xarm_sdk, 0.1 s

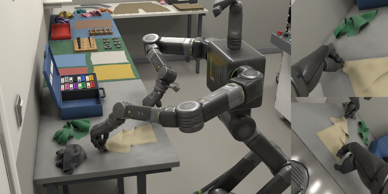R 359 -67 893, -10 -4 -99, 94 33 -11, 27, tips 15 26 125, 24 68 126, 6 68 126, -10 41 66, -21 39 59. L 635 98 879, 5 -2 -100, -93 36 -5, 0, tips 13 -40 125, 24 -47 125, 6 -49 126, -10 -43 56, -22 -42 51. Base. Camera 713 1536 1808, -17 -88 -44, -98 20 -1
right.set_servo_cartesian([359.0, -66.7, 893.1, -173.7, 0.3, 109.3])
right.set_gripper_position(238)
right.move_thumb(15.0, 25.9, 124.6)
right.move_index(23.5, 67.7, 125.6)
right.move_middle(6.3, 67.7, 125.7)
right.move_ring(-10.2, 40.7, 65.8)
right.move_little(-21.5, 38.7, 59.3)
left.set_servo_cartesian([634.8, 97.5, 878.7, -177.0, 0.2, -110.9])
left.set_gripper_position(0)
left.move_thumb(13.0, -39.7, 125.3)
left.move_index(24.2, -46.9, 124.6)
left.move_middle(6.4, -48.8, 126.1)
left.move_ring(-9.7, -43.5, 55.5)
left.move_little(-21.9, -41.6, 50.6)
base.move(0.0, 0.0, 0.0)

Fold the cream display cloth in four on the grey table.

right.set_servo_cartesian([362.5, -38.1, 897.0, -178.1, 0.3, 105.8])
right.set_gripper_position(237)
right.move_thumb(14.9, 26.0, 124.6)
right.move_index(23.5, 67.3, 125.6)
right.move_middle(6.4, 67.4, 125.2)
right.move_ring(-10.3, 40.7, 66.0)
right.move_little(-21.1, 38.7, 59.3)
left.set_servo_cartesian([635.8, 97.5, 879.3, -177.1, 0.1, -115.4])
left.move_thumb(19.5, -78.5, 105.2)
left.move_index(17.8, -31.5, 117.1)
left.move_middle(3.7, -30.1, 114.6)
left.move_ring(-9.8, -43.7, 55.4)
left.move_little(-21.2, -40.9, 51.3)
base.move(0.0, 0.1, 0.0)
